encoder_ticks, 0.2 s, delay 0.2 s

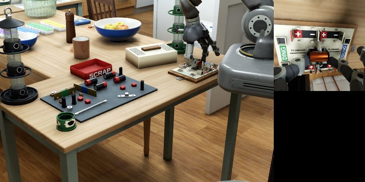R joints 4 32 -41 129 5 34 52, 323 -305 816, -18 -16 -97, -36 -91 21, 40, tips 0 -33 175, 30 94 177, 0 30 177, -30 95 177. Torso joints 702. Base. Camera -20 1280 1403, 34 -84 -42, -93 -37 1
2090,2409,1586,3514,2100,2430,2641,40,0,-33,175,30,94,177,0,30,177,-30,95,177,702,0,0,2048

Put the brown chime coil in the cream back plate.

2083,2411,1586,3508,2099,2436,2646,25,0,-15,170,30,94,177,0,4,168,-30,95,177,702,0,0,2048
